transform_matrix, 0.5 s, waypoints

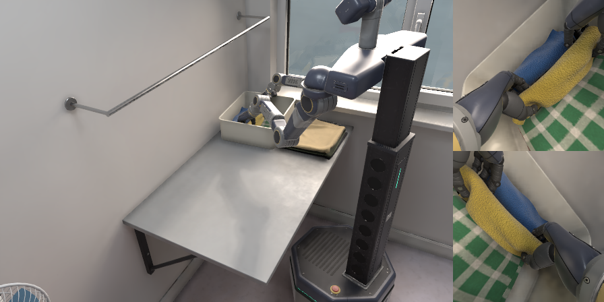R 691 -171 797, -2 -3 -100, 81 59 -3, 17, tips 16 34 124, 21 66 125, 4 65 125, -12 60 122, -27 63 109. L 633 -3 801, 0 -11 -99, -99 -12 1, 23, tips 17 -25 125, 21 -64 125, 4 -63 125, -12 -58 122, -28 -59 109. Base. Camera -543 1229 1808, 62 -55 -56, -70 -71 -7
right matrix: -0.591 0.806 -0.018 0.691 0.806 0.591 -0.026 -0.171 -0.010 -0.030 -1.000 0.797; gripper: 0.017; thumb: 0.016 0.034 0.124; index: 0.021 0.066 0.125; middle: 0.004 0.065 0.125; ring: -0.012 0.060 0.122; little: -0.027 0.063 0.109
left matrix: 0.123 -0.992 0.001 0.633 -0.987 -0.122 -0.105 -0.003 0.105 0.012 -0.994 0.801; gripper: 0.023; thumb: 0.017 -0.025 0.125; index: 0.021 -0.064 0.125; middle: 0.004 -0.063 0.125; ring: -0.012 -0.058 0.122; little: -0.028 -0.059 0.109
base: 0.000 0.000 0.000

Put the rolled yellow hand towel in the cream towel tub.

right matrix: -0.592 0.806 -0.025 0.695 0.806 0.591 -0.037 -0.169 -0.015 -0.042 -0.999 0.792; gripper: 0.002; thumb: 0.015 0.037 0.122; index: 0.021 0.062 0.124; middle: 0.004 0.065 0.124
left matrix: 0.125 -0.992 -0.017 0.637 -0.986 -0.122 -0.109 0.000 0.106 0.030 -0.994 0.797; gripper: 0.008; thumb: 0.015 -0.029 0.124; index: 0.021 -0.062 0.124
